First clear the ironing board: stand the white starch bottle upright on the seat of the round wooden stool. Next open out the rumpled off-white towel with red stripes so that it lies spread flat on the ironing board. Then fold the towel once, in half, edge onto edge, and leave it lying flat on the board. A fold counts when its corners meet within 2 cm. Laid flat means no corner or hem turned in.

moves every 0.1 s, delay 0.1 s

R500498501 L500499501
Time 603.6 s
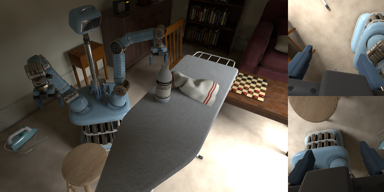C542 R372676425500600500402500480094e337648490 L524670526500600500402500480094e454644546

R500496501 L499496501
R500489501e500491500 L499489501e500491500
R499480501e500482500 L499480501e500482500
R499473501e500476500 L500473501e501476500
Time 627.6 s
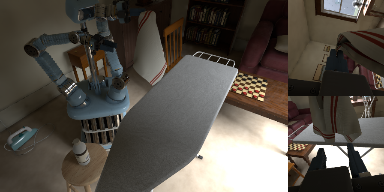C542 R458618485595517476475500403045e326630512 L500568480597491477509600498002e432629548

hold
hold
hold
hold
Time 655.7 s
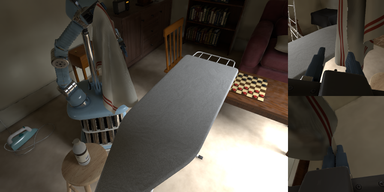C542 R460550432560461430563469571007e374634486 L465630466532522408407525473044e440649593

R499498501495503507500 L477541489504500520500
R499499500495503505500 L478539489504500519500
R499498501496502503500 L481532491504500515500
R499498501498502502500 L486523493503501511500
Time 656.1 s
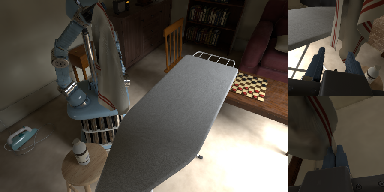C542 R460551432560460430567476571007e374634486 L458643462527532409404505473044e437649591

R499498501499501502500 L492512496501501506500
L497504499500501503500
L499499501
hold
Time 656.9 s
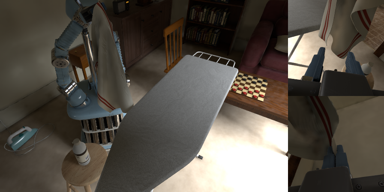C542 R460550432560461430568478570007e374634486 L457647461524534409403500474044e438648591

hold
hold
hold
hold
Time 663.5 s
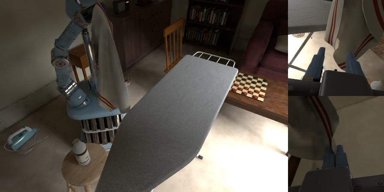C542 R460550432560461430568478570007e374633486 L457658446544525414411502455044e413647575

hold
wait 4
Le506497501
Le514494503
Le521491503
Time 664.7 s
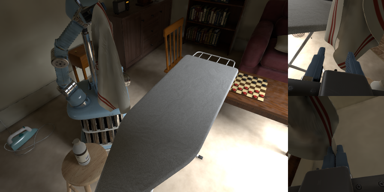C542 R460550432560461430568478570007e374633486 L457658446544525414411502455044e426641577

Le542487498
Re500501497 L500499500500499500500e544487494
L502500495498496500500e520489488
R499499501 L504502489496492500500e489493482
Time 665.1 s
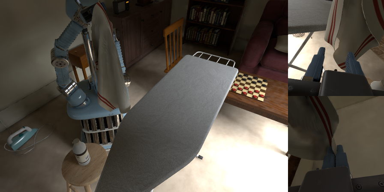C542 R460551432560461430568478570007e374634485 L458659445547524415412501452044e441637575

L507504483494487499500e461495473
L509506479493484499500e451497464
L512507476493485499500e452498459
L514507475494489500500e469497459
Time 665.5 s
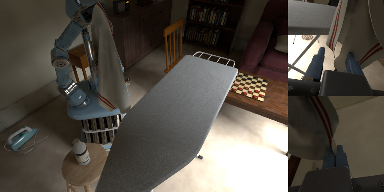C542 R460551432560461430568478570007e374634485 L461661438561517423422498437044e425635561

L516506477496494500500e486495465
L517504480e502492472
L512501488e507493484
Le505496494
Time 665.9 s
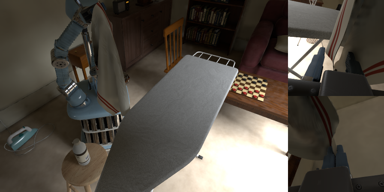C542 R460551432560461430568478570007e374634485 L468664429565515426426496433044e423633550

hold
hold
hold
hold
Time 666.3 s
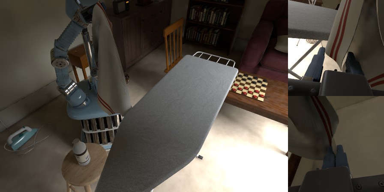C542 R460550432560461430568478570007e374633485 L468664430565515426425496434044e423632550

hold
hold
L500499500500500500460
L500499500500500500490
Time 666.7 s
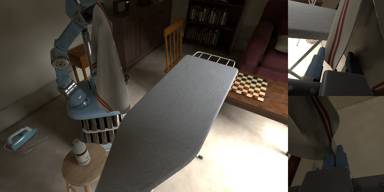C542 R460550432560461430568478570007e374633485 L468664430565515426425496434043e423632550

L500498501500500500490
L499498501500500500471
hold
hold
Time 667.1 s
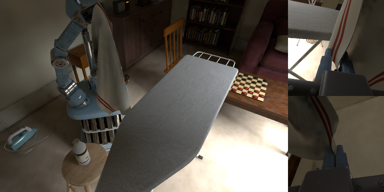C542 R460551432560461430568478570007e374633485 L468664429565515426425496434006e423632550

hold
hold
hold
hold
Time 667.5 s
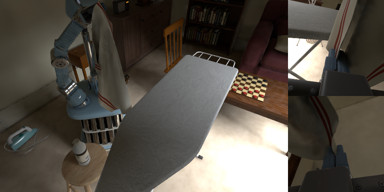C542 R460551432560461430568478570007e374633485 L468664429565515426425496434006e423632550

hold
hold
hold
hold
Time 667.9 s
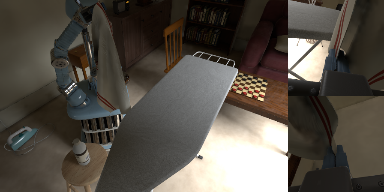C542 R460551432560461430568478570007e374633485 L468664429565515426425496434006e423632550

hold
hold
hold
hold
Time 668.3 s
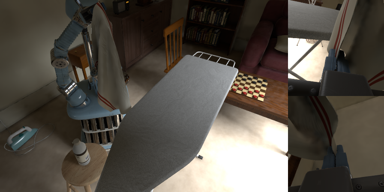C542 R460551432560461430568478570007e374633485 L468664429565515426425496434006e423632550

hold
hold
hold
hold
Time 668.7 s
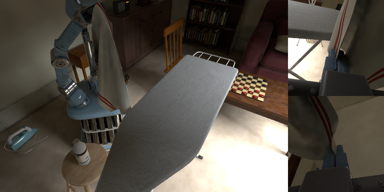C542 R460551432560461430568478570007e374633485 L468664429565515426425496434006e423632550

hold
hold
hold
hold
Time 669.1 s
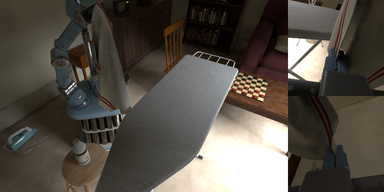C542 R460551432560461430568478570007e374633485 L468664429565515426425496434006e423632550

hold
hold
hold
hold
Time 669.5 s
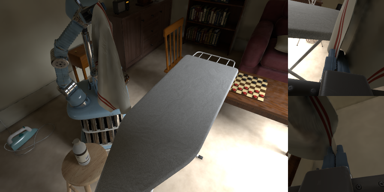C542 R460551432560461430568478570007e374633485 L468664429565515426425496434006e423632550

hold
hold
hold
R500502501504499499500 L507494511503500498500
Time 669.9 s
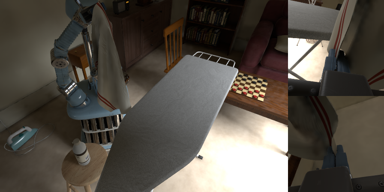C542 R460551432560461430568478570007e374633485 L468664429565515426425496434006e423632550

R500507501508497498500 L514490523507500495500
R502511502513495497500 L522486535511501491500
R501515501516494496500 L526484542513501489500
R502516501518494496500 L530482546514500488500
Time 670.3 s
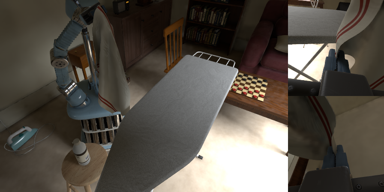C542 R461555432563470428562465570007e373633485 L475659441566518427425512435006e432633562

R501517501518494496500 L530481547515500488500
R501517501518494496500 L531481547515500488500
R501517501518494496500 L531481547515500488500
R501517501519494496500 L531480548515500487500
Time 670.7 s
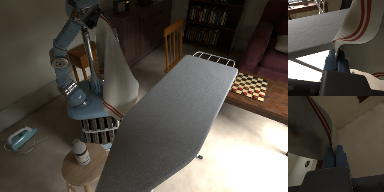C542 R461563432568486428554443562007e373633485 L488652461568523430428538442006e441639580

R502518502519495496500 L530479548516500488500
R502519503519495496500 L530478547516501489500
R503521504519496496500 L530477547517501489500
R504522505519496496500 L529476547517501490500
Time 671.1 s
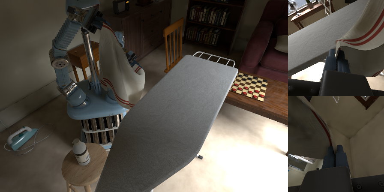C542 R463570433572499431548428551007e372633484 L498645477570527434433557453006e451648593

R505523505519497496500 L528475546517501491500
R505524505519498497500 L528473545518502492500
R506526506520499498500e504503496 L528471545519502492500
R506527508520500498500e504503495 L527470544519502493500
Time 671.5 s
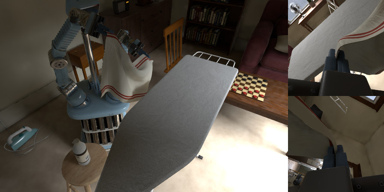C542 R465580435574514435543416532007e372634483 L509635495571535439438573471006e460655599

R507528508520500498500e503503496 L526470542519502494500
R507528508519500498500e501502497 L525469542519502494500
R508529508519501498500e502502497 L525469541520503495500
R507529509519501498500 L524468541520503495500
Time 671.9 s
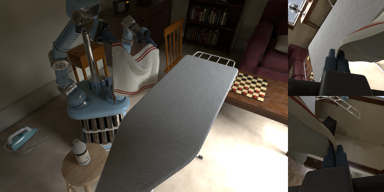C542 R468591438575528440541409508007e373635481 L518625511571545446443582494006e466654598

R508529510519501499500 L525468541520502495500
R507528509519501499500 L524468540519502495500
R507527509518501499500 L523469539518502495500
R506523508515501499500 L518474533515502496500
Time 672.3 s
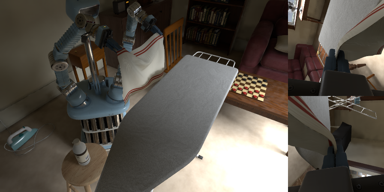C542 R472603441574542447540410485007e373636480 L528613526571555456447583517006e469648591

R504516506512501499500 L513480525512501497500
R502508504 L507488514
L502494506
hold
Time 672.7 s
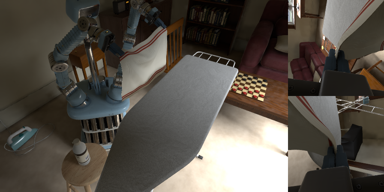C542 R473608443574547451539412475007e373636479 L532608532572558461449582527006e470645587

hold
R498499501501500500500
hold
L499498501
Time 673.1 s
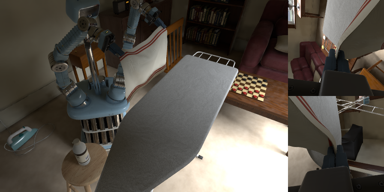C542 R473608443574547452540412474007e373636479 L532608533572557461449582527006e470645587

R499498500
hold
hold
hold
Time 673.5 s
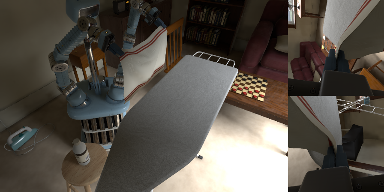C542 R473608443574547452540412474007e373636479 L532608533572557461449582527006e470645587

hold
hold
hold
hold
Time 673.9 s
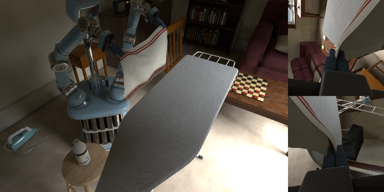C542 R473608443574547452540412474007e373636479 L532608533572557461449582527006e470645587

hold
hold
hold
hold
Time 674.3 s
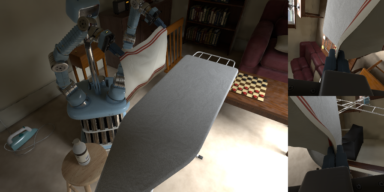C542 R473608443574547452540412474007e373636479 L532608533572557461449582527006e470645587

hold
hold
hold
hold
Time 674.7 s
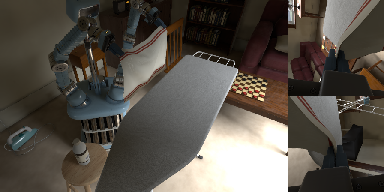C542 R473608443574547452540412474007e373636479 L532608533572557461449582527006e470645587

hold
hold
hold
hold
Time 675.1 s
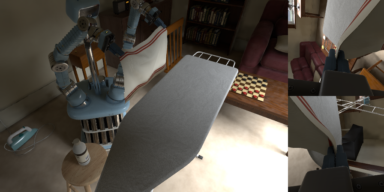C542 R473608443574547452540412474007e373636479 L532608533572557461449582527006e470645587

hold
hold
hold
hold
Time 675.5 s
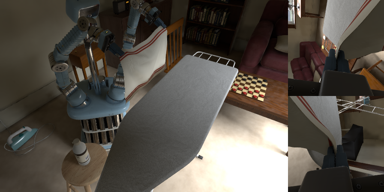C542 R473608443574547452540412474007e373636479 L532608533572557461449582527006e470645587

hold
hold
hold
hold
R503511497502500503500 L504511498501500500500
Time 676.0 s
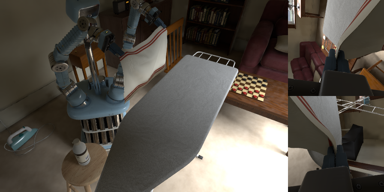C542 R473608443574547452540412474007e373636479 L532608533572557461449582527006e470645587

R507524492504500506500 L510524495502500501500
R514538487506500508500 L517538492502500503500
R517544484506500509500 L521543488502500504500e511516514
R522544481505500507500 L528543483502500504500
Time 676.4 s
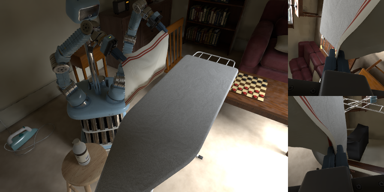C542 R478621438569557455548418469007e378639475 L538622530570560463447580528006e472650592

R526539480503500504500 L534538478502500503500
R529534478501500501500e522518486 L537533475502500503500
R531530478e523520488 L539530473501501503500
R530528479499500498500e523519489 L540528472501501502500
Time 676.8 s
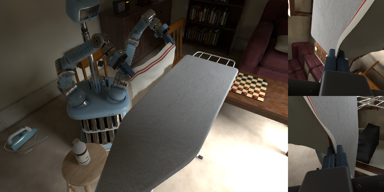C542 R488634431567561457551421467007e387646470 L551635522568564464443577530006e479651590

R529527481e522518492 L540527471501500502500
R524524483 L539523468502500502500
R519519487 L539518465
R513515491 L539514461501500501500
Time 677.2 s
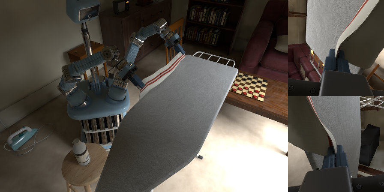C542 R500646423568559456550420468007e395652468 L569647508565568465440573532006e487648581

R508512494 L538511459501499501500
R506511495 L538509457501500501500
R505510496 L537508459501500501500e518488449
R505509497 L534507463
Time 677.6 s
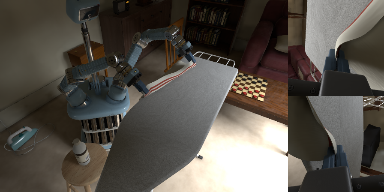C542 R504651421568559456550419468007e397655467 L583652494563570466438571533006e494642563

R505508497 L530506467500500500500
R504507497 L525504473
R504506498 L521502477
R504506498 L519501480
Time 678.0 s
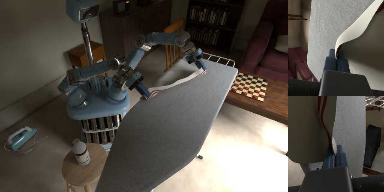C542 R506655420568559456550419468007e398656466 L595656482562571467437570534006e499640547

R504506498 L518501480
R504506497 L518504480
R504505497 L517505481
R502503498 L512503487
